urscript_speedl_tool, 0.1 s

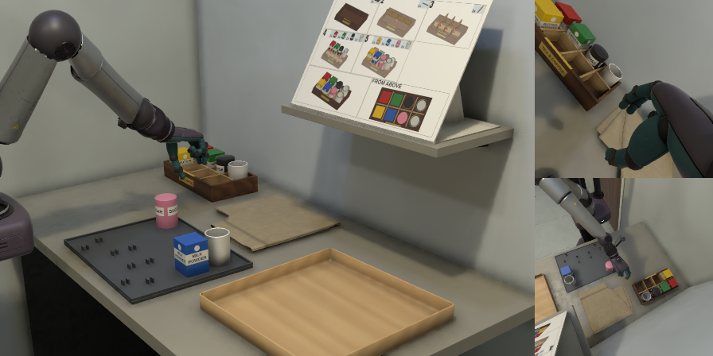R -206 588 1869, 25 96 12, 58 -25 77, 61, tips 15 9 124, 24 85 125, 7 85 125, -10 40 66, -22 39 59. Base. Camera 717, -1 32 95, 100 2 0

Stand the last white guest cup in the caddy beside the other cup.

speedl(in_tool([-0.157, -0.093, -0.018, -0.05, 0.23, 0.63]), a=5)
rq_move(93)
set_thumb([0.000, 0.000, 0.000])
set_index([0.000, 0.000, 0.000])
set_middle([0.000, 0.000, 0.000])
set_ring([0.000, 0.000, 0.000])
set_little([0.000, 0.000, 0.000])
set_base([0.000, 0.000, 0.00])
